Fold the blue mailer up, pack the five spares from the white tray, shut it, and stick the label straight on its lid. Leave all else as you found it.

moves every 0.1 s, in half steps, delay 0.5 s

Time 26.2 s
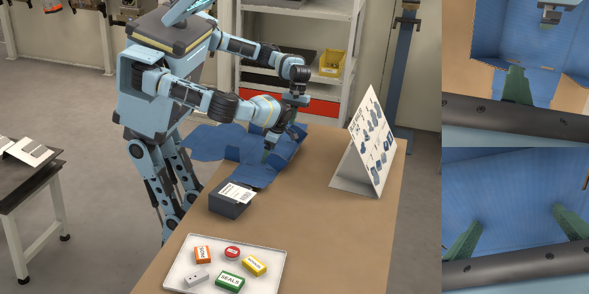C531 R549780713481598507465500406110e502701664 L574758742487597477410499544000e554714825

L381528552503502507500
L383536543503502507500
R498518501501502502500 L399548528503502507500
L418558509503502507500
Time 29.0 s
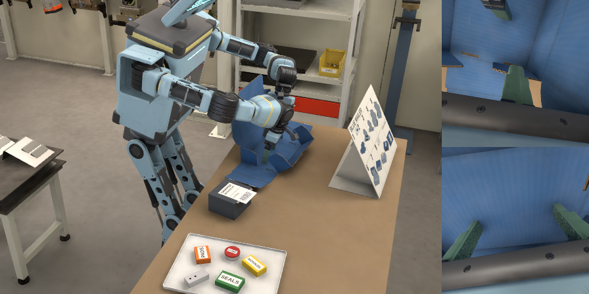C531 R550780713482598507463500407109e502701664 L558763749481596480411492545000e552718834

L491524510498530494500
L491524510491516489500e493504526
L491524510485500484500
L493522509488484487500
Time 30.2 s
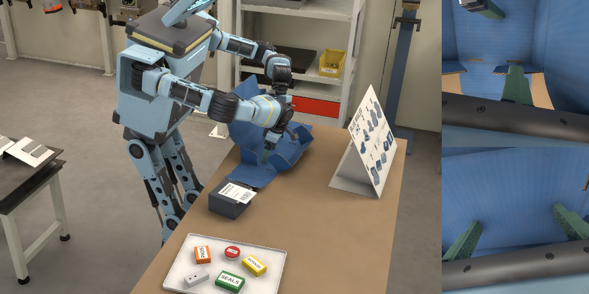C531 R550780713482598507463500407109e502701664 L557763751490597477423507564000e551717839

R583434497516508481460 L494520502503468503500
R610456505523512471460 L494522502501466504500
R631472510528516463460 L494522502501466502516
R638484511531520459460 L494522502502466499500
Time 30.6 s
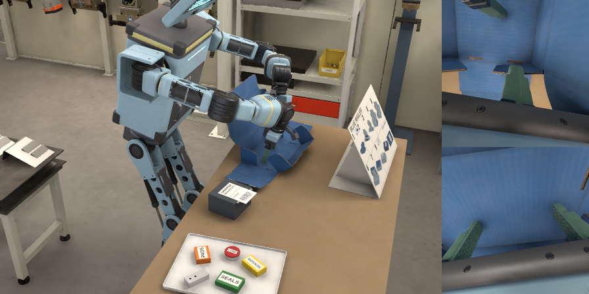C531 R550777713481598507464500407108e502700664 L558763750491597476419507558000e551717839

R637494509530520458460 L494522502502466499538
R614514504528516463471 L497524503501468497500
R584538501522514469500 L507528506500472496533
R545562504513510480500 L515530505502484495500
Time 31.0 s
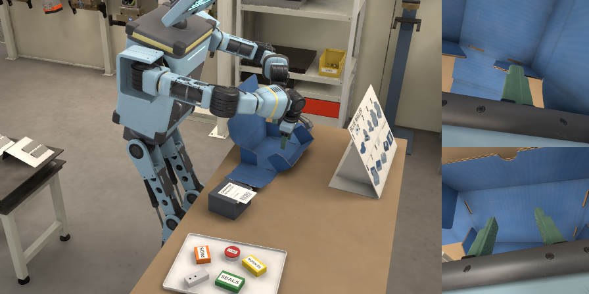C531 R570764713499598521459519411050e503696665 L558763751496597475407506537000e550718840

R512568508 L517532506505494496530
R489544511 L521532504
R480512515 L523532504
R477486513 L524530506
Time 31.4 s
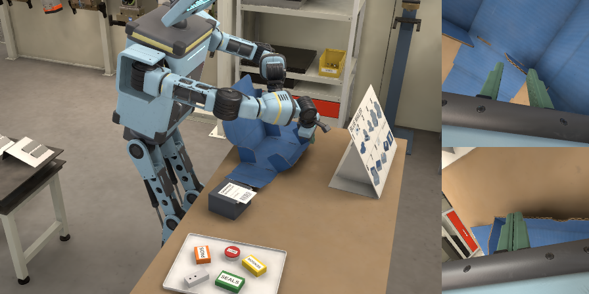C531 R596763714528587540458549423000e506702674 L559762750506596473401510514042e550719841

R476472516 L525528507
R474468517500500500500 L516526509
R471470518
R467474520 L500522506
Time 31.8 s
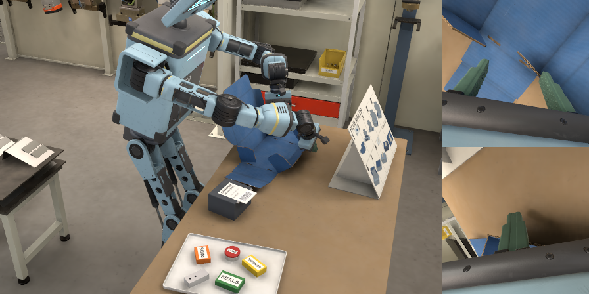C531 R598773716535584542459554427000e505711677 L563761749508596473401510509079e550719840

R468480522 L500522504502504495500
R473488518e494480479 L499522498503518497500
R478492515 L497520493503536497500e504496494
R487498510 L495520487502546495500e504494490
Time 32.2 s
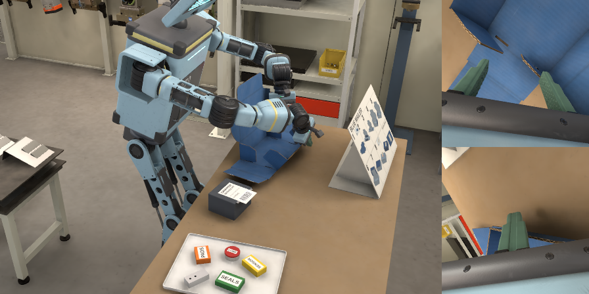C531 R592767719536584542459554426000e502707668 L567762749507596474401510508079e550719839

L493520488503548497500
L494526491507536506500
L495530498510520515500
L498526501508510514500
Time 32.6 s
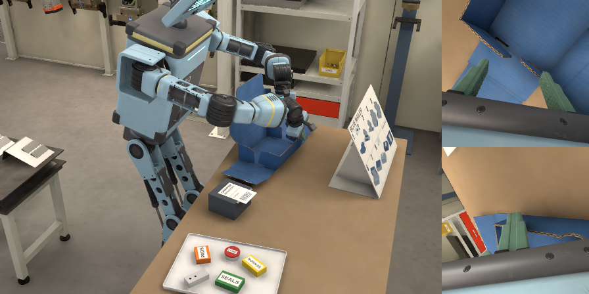C531 R585763723536584542459554426000e500703662 L567762749505596473402510517079e550719839

R502500495 L501524502505504507487
R509488475
R511474448 L502520499
R489472418496500501500
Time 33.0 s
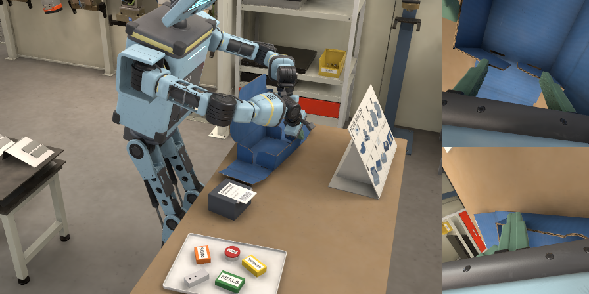C531 R584763724535584542459554426000e500701661 L566763746494597475410506544079e552717835

R458482401493500505500
R439488387487498512500
R431492383481498518500
R424492386478498520500
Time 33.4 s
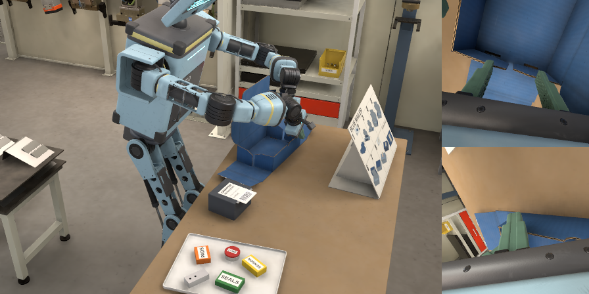C531 R585760720535584542459554426000e499701660 L566764746489597478412501547066e552717832

R415494390476498520500
R403500399476498520500e440464447
R393504412478498520500e435468451
R385510423478498520500e432476454
